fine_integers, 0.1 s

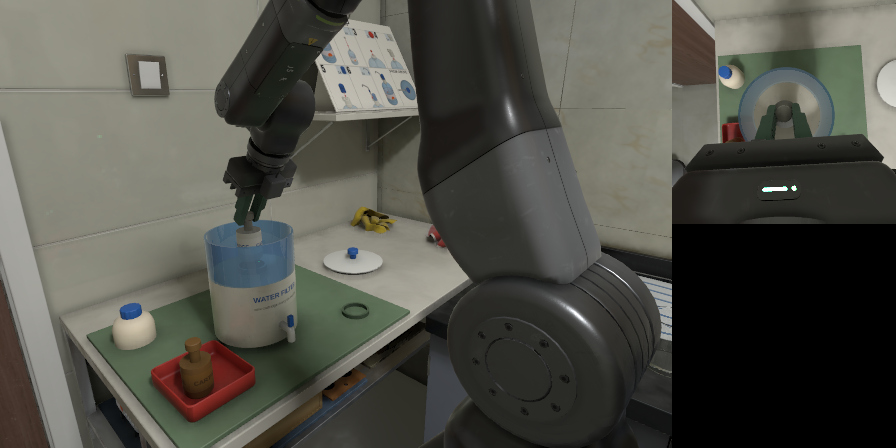R 600 20 239, 50 12 -86, 22 -98 -1, 22. Camera -67 288 439, 78 -54 -30, -57 -82 -1
59990,2021,23896,-29477,-3288,-8179,2154

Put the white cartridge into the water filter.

59877,2037,23630,-29480,-3285,-8181,0
